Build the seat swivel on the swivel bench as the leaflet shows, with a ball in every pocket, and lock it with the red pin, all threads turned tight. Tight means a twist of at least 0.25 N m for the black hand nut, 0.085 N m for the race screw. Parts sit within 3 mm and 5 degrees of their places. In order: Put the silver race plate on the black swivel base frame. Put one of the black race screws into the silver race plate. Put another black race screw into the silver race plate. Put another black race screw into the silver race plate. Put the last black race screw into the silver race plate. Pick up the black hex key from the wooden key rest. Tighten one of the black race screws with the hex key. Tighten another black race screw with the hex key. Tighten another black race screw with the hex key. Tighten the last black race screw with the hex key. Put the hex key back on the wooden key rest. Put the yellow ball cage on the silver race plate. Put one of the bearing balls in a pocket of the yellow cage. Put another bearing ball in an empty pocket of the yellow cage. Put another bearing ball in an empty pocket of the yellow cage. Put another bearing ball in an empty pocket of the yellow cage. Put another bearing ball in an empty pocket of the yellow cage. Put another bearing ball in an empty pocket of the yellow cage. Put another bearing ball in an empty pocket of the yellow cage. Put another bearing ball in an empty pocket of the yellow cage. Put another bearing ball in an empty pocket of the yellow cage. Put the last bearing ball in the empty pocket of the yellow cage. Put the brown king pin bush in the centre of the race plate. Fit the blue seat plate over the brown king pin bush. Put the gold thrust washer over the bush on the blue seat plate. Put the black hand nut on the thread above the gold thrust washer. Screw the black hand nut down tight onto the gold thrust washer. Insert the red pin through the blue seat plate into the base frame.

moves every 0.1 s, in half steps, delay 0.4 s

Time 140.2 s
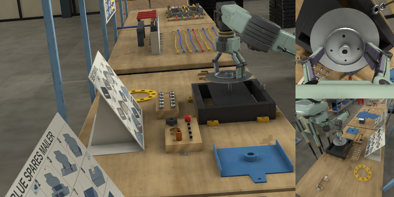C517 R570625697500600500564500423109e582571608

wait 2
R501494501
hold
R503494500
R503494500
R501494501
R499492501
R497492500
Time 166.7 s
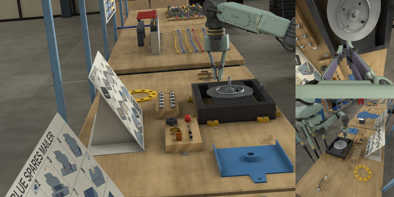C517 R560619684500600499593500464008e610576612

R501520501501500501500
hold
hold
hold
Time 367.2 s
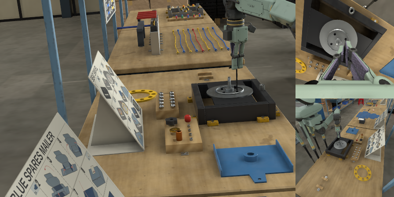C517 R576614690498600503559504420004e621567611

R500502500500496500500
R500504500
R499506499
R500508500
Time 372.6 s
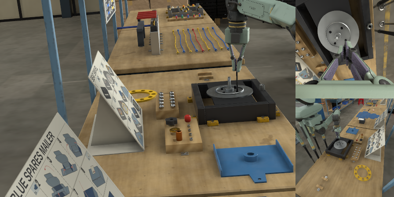C517 R577616690495600502594505468004e621569610

hold
hold
hold
R500498500
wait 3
R500502500500516500500
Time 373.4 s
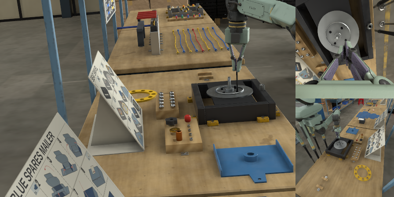C517 R577616690495600502594505468004e621569610

R500502500500532500500
R500502500500538500500
R500502500500536500500
R500500500499536499500
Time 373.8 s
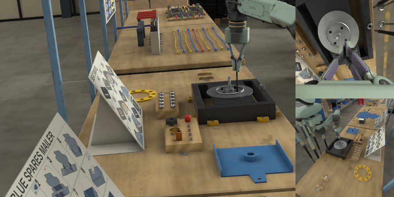C517 R577616691495600502593505463004e620570610

R500500500499538499500
R500500500500538500500
R500500500500536500500e489520498
R500500500500536500500e499504499
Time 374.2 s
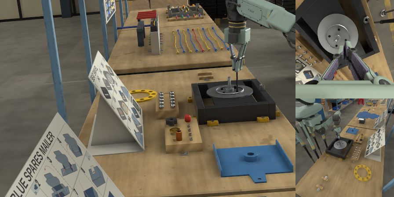C517 R577616691496600503579505439004e616576609

R500500500500536500500e506494500
R500500500500536500500e503496500
R500500500500536500500e504494501
R499500501500538500500e507488501
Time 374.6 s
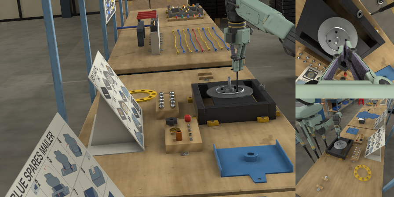C517 R577616691497600504556505418004e614580609

R500500500500538500500
R500500500500536500500e490514499
R500500500500536500500e497502500
R500500500500536500500e506490500
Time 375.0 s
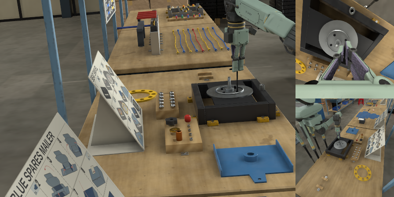C517 R577616691498600504535504406004e615578609

R501500501500536500500
R500500500500538500500e492510500
R499500501500536500500e499498501
R500500500500536500500e507488501
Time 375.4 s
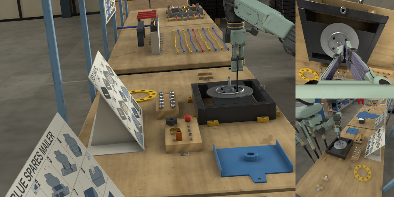C517 R577616691500600504508504400004e614578609

R500500500500538500500
R500500500501538501500e501498501
R499500501500536500500e507484501
R500500500500536500500
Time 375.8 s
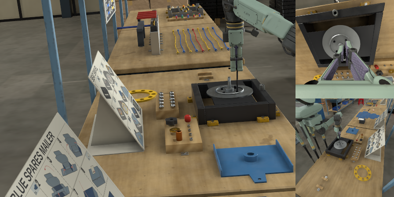C517 R577616691501600504476504403004e614578609

R500500500501536501500
R500500500501536501500e486520501
R499500501500534500500
R499502501500522500500
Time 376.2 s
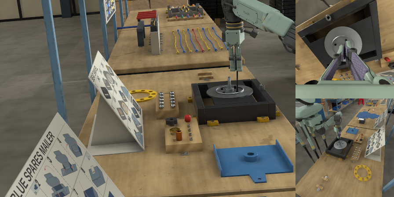C517 R577616691502600504453504412004e613578610

hold
hold
R500500500501492501500
R500500500501488501500
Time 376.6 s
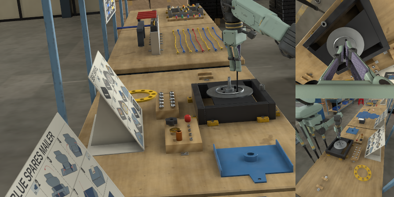C517 R577616691504600503434505425004e610581610

R500498500501490501500
hold
R500496500500500500500
hold
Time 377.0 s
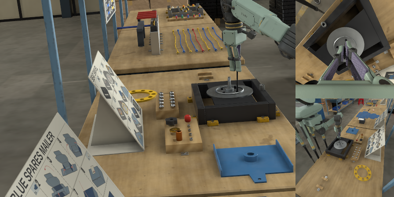C517 R577616691503600504438505422004e611581610

hold
hold
R500496500
R500492500500492500500
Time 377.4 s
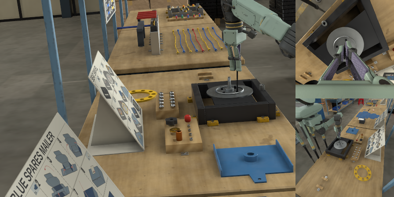C517 R577615691503600504439505421004e611581610

R499494499500456500500
R499498499500418497500e543446500
R500498500501400499500
R499498499500394500500e544454502
R499500499500394500500e527478500
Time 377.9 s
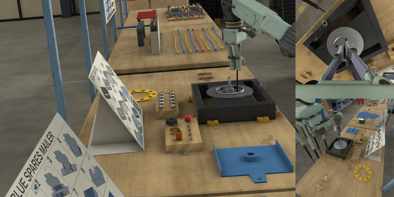C517 R577614691503600504444505417004e613578610

R499500499501396501500e510498498
R500500500501396501500e504502498
R500500500501394499500e501500499
R500500500501396499500e500496503
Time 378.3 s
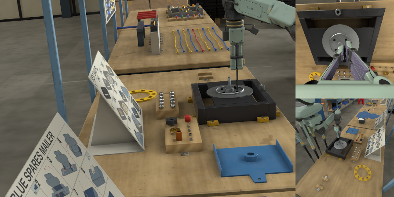C517 R577614690500600505526505403004e622568610

R501500499500396500500e495500503
R501500499500394500500e496496504
R500500500500394500500e496490507
R500500500500394500500e492490509
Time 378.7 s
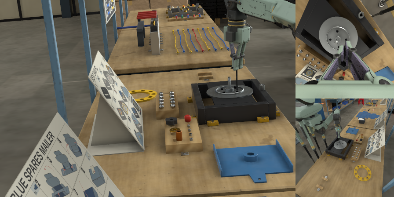C517 R576614690496600504586505449004e622568610

R500500500500396500500e485500505
R501500501500394500500e486498506
R501500499500402500500e496486510
R501500499500440500500
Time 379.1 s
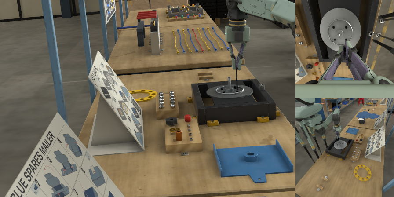C517 R577614690494600500599506516004e621567611

R500500500500478500500
hold
hold
hold
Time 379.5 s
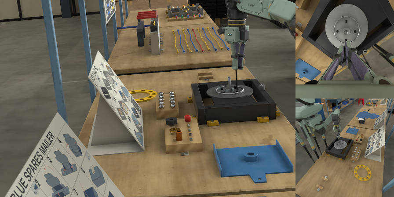C517 R577614690496600496562506578004e620564613

R501500501
hold
R501502501e491512498
R501504501e484522497
R500504500e483524495
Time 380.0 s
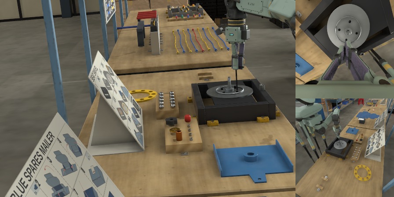C517 R577614690496600496559506580004e620564613

R500504500e484520497
R500504500e489514498
Re496506499
hold
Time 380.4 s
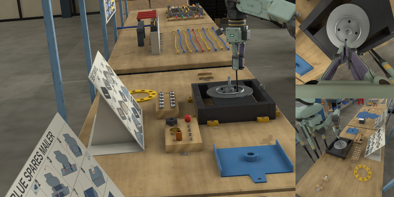C517 R577615690496600496559505580004e618568612

hold
R500500500500516500500
R500502500500530500500
R500502500500536500500
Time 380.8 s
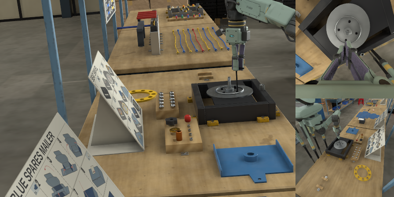C517 R577615690496600496559506580004e617570612

R500502500500538500500
R500502500501536499500
R500502500500536497500
R500502500499538499500e504498498
